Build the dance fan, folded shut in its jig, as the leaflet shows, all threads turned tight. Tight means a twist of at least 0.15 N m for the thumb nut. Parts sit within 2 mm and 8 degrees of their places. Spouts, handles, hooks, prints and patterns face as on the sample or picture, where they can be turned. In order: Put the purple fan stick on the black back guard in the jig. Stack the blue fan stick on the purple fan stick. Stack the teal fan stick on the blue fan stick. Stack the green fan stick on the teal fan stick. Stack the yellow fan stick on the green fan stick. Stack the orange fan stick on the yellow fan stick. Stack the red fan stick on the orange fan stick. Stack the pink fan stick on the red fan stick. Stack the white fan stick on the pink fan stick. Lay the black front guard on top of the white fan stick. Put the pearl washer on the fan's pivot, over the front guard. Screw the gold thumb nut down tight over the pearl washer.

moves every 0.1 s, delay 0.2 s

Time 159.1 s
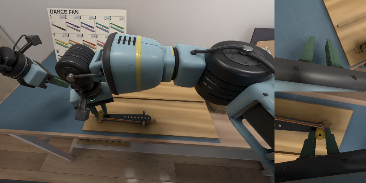C549 R468595304500600501401500490021e544537293 L432581328531587539578500437024e361543252

R499500500500554501500
R500500500500555501500
R500500500500556501500
R500500500500554501500
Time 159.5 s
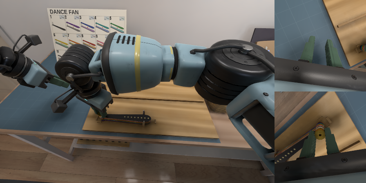C549 R468595305501600500426500567021e544536293 L432581328531587539578500437024e361543252

R500500500500555501500e500496500
R500500500499555501500
R500500500499555500500
R500501500500555500500
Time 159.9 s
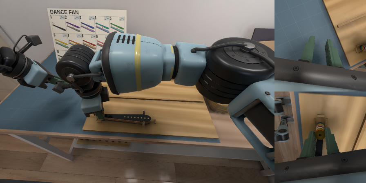C549 R468596305500600500500500600021e544536293 L432581328531587539578500437024e361543252

R500500500500555500500
R500500500500555500500
R500500500500554500500e500492499
R500500500500555500500
